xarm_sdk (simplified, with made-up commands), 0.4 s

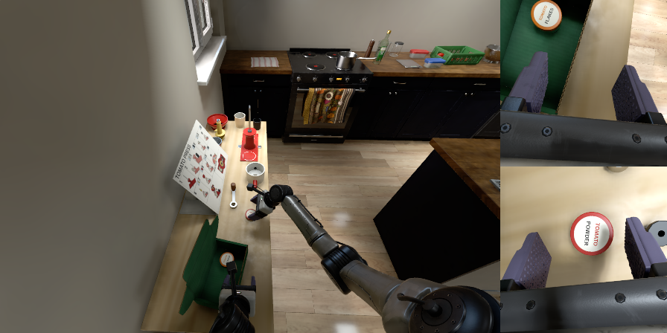R 551 -421 77, 50 38 -78, 61 -79 0, 78. L 360 -159 164, 47 -53 -71, -75 -66 0, 68. Base. Camera 216 -57 864, 49 -50 -72, -71 -70 0
right.set_servo_cartesian([550.6, -421.0, 76.8, -180.0, -38.8, 37.4])
right.set_gripper_position(705)
left.set_servo_cartesian([359.5, -158.6, 164.0, -179.6, -44.9, -48.8])
left.set_gripper_position(613)
base.move(0.0, 0.0, 0.0)

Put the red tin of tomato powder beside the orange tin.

right.set_servo_cartesian([557.7, -420.4, 74.8, -179.8, -39.7, 36.4])
left.set_servo_cartesian([320.0, -149.3, 179.3, -179.7, -44.8, -48.8])
base.move(0.1, 0.1, 0.0)
